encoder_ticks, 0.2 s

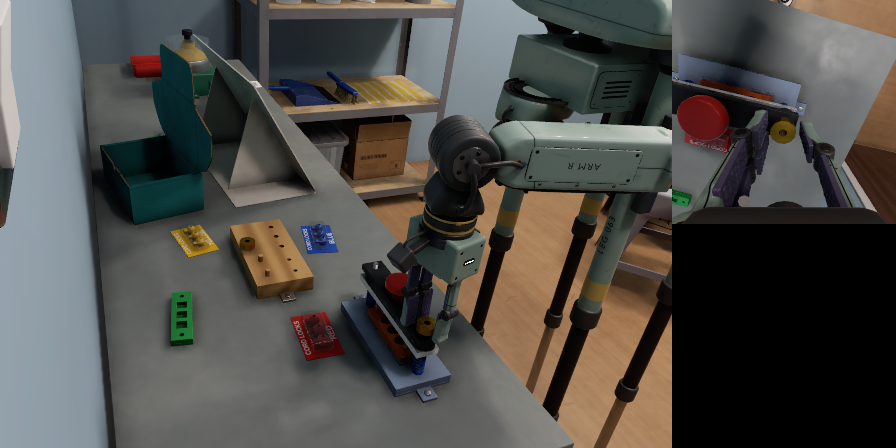R joints -100 109 81 115 69 90 -31, 559 267 115, 0 0 -100, -25 97 0, 36. Torso joints 567. Base. Camera 920 764 611, -34 -79 -51, -93 35 7
916,3289,2969,3352,2831,3069,1691,36,567,0,0,2048

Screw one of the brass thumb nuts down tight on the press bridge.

914,3285,2968,3355,2835,3071,1393,36,568,0,0,2048
